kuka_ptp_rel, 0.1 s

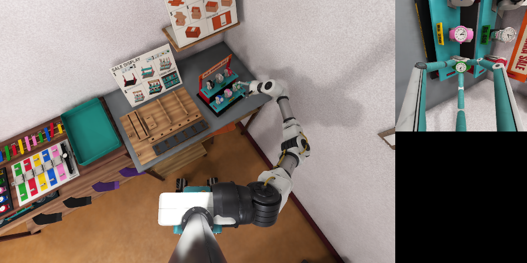R joints 46 44 -44 55 -88 50 157, 759 -300 112, 54 43 -72, 80 1 60, 33, tips 0 -23 199, 20 11 199, -21 12 199. Torso joints 456. Base. Camera 36 -11 1155, 36 0 -93, -2 -100 -1

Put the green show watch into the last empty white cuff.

GRIP(37.4)
SET_thumb({thumb_x 0.0, thumb_y -0.9, thumb_z 0.0})
SET_middle({middle_x -1.0, middle_y 0.5, middle_z 0.2})
